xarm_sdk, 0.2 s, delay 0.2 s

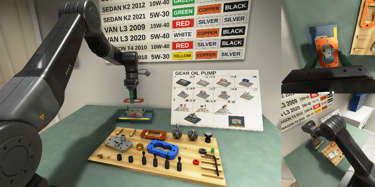R 740 -44 125, -1 0 -100, -100 -7 1, 68. Base. Camera -94 -308 410, 93 25 -28, 24 -97 -5
arm.set_servo_cartesian([740.0, -44.4, 124.7, 179.5, 0.2, -86.1])
arm.set_gripper_position(522)
base.move(0.0, 0.0, 0.0)

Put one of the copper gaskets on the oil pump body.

arm.set_servo_cartesian([762.4, -44.1, 93.1, 179.9, 0.3, -85.1])
arm.set_gripper_position(446)
base.move(0.1, 0.0, 0.0)
